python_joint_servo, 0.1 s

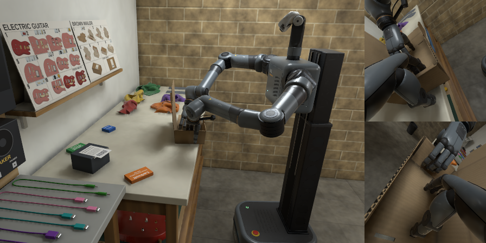R joints 78 55 -94 102 97 -28 -28, 570 -44 857, 12 0 -99, 16 99 2, 96, tips 18 -8 122, 29 101 125, 6 107 125, -18 107 121. L joints 42 56 -47 105 93 -62 -42, 534 114 875, 1 -1 -100, -7 100 -1, 53, tips 17 -13 124, 27 -81 125, 6 -82 125, -16 -82 121. Torso joints 648. Base. Camera 589 1389 1465, 1 -93 -37, -100 -1 2
right.servo_j([1.359, 0.961, -1.632, 1.783, 1.694, -0.493, -0.483])
right.gripper.move(0.096)
right.move_thumb(0.018, -0.008, 0.122)
right.move_index(0.029, 0.101, 0.125)
right.move_middle(0.006, 0.107, 0.125)
right.move_ring(-0.018, 0.107, 0.121)
left.servo_j([0.738, 0.982, -0.825, 1.835, 1.616, -1.089, -0.737])
left.gripper.move(0.053)
left.move_thumb(0.017, -0.013, 0.124)
left.move_index(0.027, -0.081, 0.125)
left.move_middle(0.006, -0.082, 0.125)
left.move_ring(-0.016, -0.082, 0.121)
torso.move(0.648)
base.move(0.000, 0.000, 0.000)

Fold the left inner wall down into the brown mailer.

right.servo_j([1.362, 0.935, -1.659, 1.758, 1.669, -0.509, -0.462])
right.gripper.move(0.081)
right.move_thumb(0.018, -0.007, 0.123)
right.move_index(0.027, 0.091, 0.127)
right.move_middle(0.006, 0.108, 0.125)
left.servo_j([0.740, 0.971, -0.833, 1.815, 1.610, -1.090, -0.744])
left.gripper.move(0.052)
left.move_index(0.027, -0.081, 0.124)
left.move_middle(0.006, -0.081, 0.124)
left.move_ring(-0.016, -0.081, 0.121)
torso.move(0.647)
